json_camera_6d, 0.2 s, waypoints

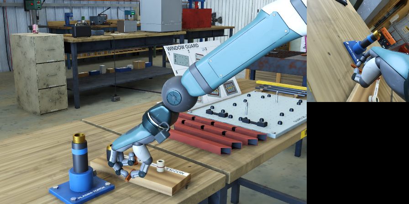R -55 175 814, 1 96 28, -93 -9 35, 0, tips 18 35 106, 19 55 108, 6 44 65. Camera 420, 0 -97 -25
{"arm": {"position": [-0.055, 0.175, 0.814], "rotation": [-0.361, 0.266, -0.894, -0.932, -0.095, 0.349], "gripper": 0.000, "thumb": [0.018, 0.035, 0.106], "index": [0.019, 0.055, 0.108], "middle": [0.006, 0.044, 0.065]}}

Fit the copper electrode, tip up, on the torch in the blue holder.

{"arm": {"position": [-0.055, 0.164, 0.810], "rotation": [-0.361, 0.266, -0.894, -0.932, -0.094, 0.349], "gripper": 0.000, "thumb": [0.018, 0.037, 0.105], "index": [0.019, 0.051, 0.106], "middle": [0.006, 0.044, 0.065]}}
